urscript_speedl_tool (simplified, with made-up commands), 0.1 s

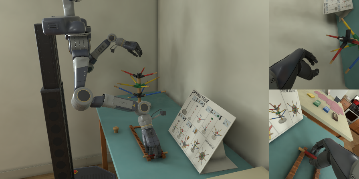R 88 693 1037, 9 99 13, 26 11 -96, 18, tips 15 30 125, 24 64 125, 7 63 126, -10 40 66, -21 39 59. L 19 336 1827, 55 74 40, -75 22 62, 18, tips 15 -30 124, 24 -64 126, 6 -64 125, -10 -40 66, -21 -39 60. Base. Camera 718, -1 32 95, 100 3 0

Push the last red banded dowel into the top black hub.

right: speedl(in_tool([0.000, 0.000, 0.000, 0.00, 0.00, 0.00]), a=5)
right: rq_move(225)
right: set_thumb([-0.002, 0.059, 0.000])
right: set_index([0.000, -0.040, 0.000])
right: set_middle([0.001, -0.042, 0.000])
right: set_ring([0.000, 0.000, 0.000])
right: set_little([0.000, 0.000, 0.000])
left: speedl(in_tool([0.000, 0.000, 0.000, 0.00, 0.00, 0.00]), a=5)
left: rq_move(205)
left: set_thumb([0.000, 0.000, 0.000])
left: set_index([0.000, 0.000, 0.000])
left: set_middle([0.000, 0.000, 0.000])
left: set_ring([0.000, 0.000, 0.000])
left: set_little([0.000, 0.000, 0.000])
set_base([0.000, 0.000, 0.00])
